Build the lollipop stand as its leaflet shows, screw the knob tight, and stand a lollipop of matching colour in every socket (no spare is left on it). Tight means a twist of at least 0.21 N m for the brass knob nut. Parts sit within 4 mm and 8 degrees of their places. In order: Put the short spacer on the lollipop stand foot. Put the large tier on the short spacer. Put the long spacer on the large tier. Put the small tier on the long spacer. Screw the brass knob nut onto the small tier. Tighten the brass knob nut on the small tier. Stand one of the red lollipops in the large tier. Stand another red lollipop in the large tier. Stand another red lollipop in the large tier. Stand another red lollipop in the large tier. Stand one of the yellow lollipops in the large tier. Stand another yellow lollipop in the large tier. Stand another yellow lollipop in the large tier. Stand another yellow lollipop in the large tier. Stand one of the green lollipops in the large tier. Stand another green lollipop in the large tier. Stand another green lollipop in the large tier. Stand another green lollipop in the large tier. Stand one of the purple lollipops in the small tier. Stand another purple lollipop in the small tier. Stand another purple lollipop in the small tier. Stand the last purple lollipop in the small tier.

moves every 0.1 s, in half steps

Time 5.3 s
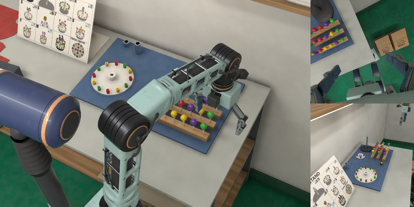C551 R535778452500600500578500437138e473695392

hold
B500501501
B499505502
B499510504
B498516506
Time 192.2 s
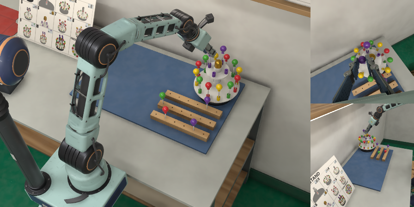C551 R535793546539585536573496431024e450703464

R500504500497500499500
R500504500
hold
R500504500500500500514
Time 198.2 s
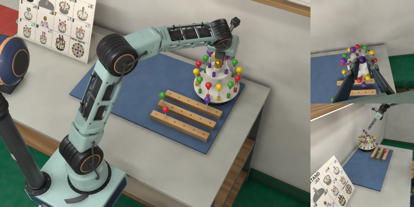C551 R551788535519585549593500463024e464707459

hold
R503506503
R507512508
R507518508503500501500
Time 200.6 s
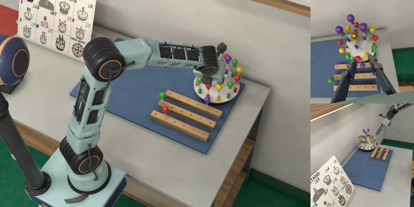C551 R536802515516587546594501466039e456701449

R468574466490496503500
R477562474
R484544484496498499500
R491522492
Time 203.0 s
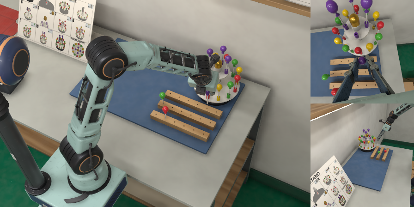C551 R532811513515590541594500466023e456701451

R499398496500510500500
R504402505501510502500
R507404515500510500500
R513420540498510501500
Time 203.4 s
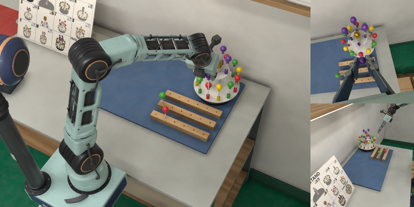C551 R532789514518590540591500458023e447698446

R523446564500512500500
R530480579500512500500
R528506579502510499500
R517530551502506499500
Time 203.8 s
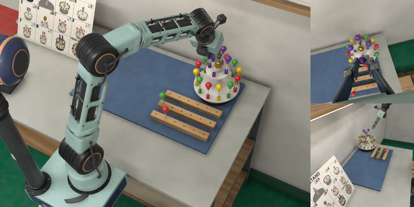C551 R538782529521590537587500451023e453701455

R506538519
R500524500
R499508498
hold
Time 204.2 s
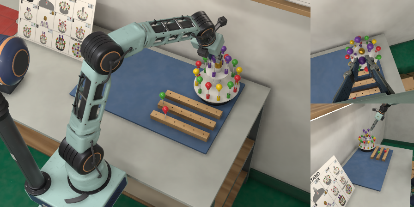C551 R539787532522590538587500450023e454702457

hold
R500508506
R501516510
R502520508
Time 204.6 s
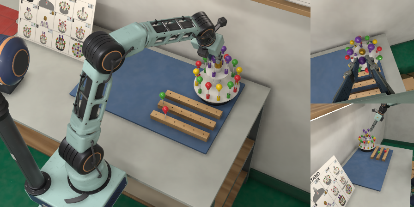C551 R539790533521590538587500450023e455703458

R500520500502502499500
R499522498
R499522498504500499500
R499514498
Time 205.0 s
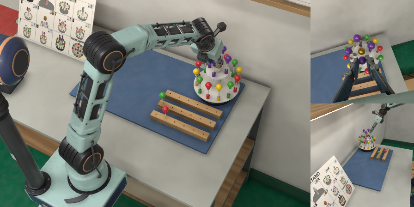C551 R539794533523589540586501449023e456703458

hold
hold
R500502500498500501514
R500502500498500501509
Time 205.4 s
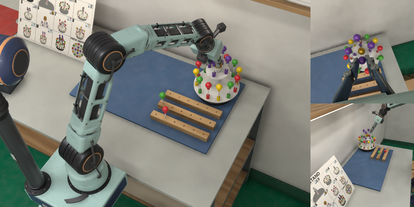C551 R539794533523589539586501450028e456703458

hold
hold
R499494498
R494474489
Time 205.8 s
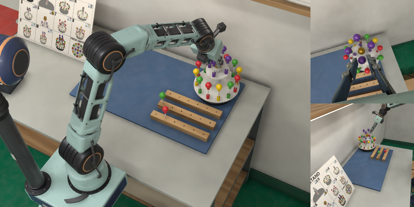C551 R539794533522589539586501450032e456703458

R486450475500500500540
R468444458500500500540
R453454446500500500540
R440472437500500500540
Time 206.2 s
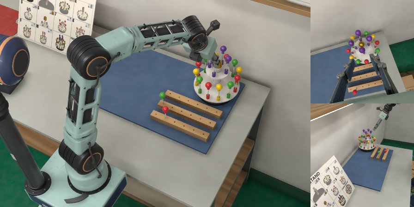C551 R532784524523589539586500449053e447698449

R433486435
R430492434
R438492438
R450494449
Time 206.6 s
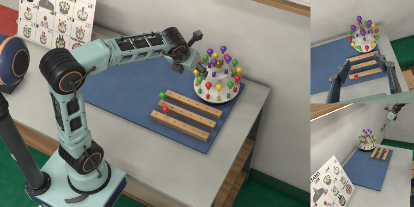C551 R516781509524589540586500449080e432694434

R466498465
R482500483
R494500496499500503500
hold
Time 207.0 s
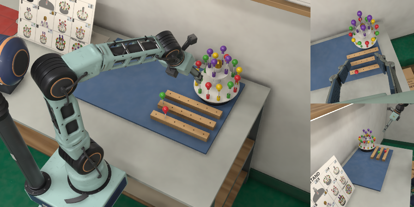C551 R513781505523589540586501449080e428694430

hold
hold
hold
hold
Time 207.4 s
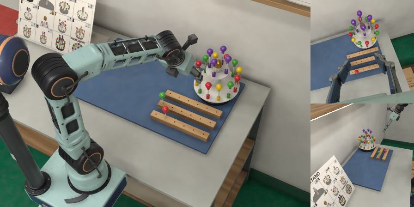C551 R513781505522589539586501449080e428694430

hold
hold
hold
hold
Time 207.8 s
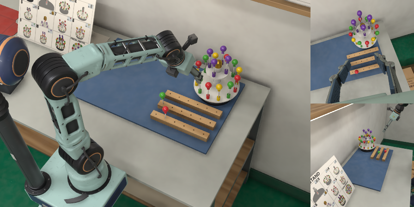C551 R513781505522589539586501449080e428694430

done
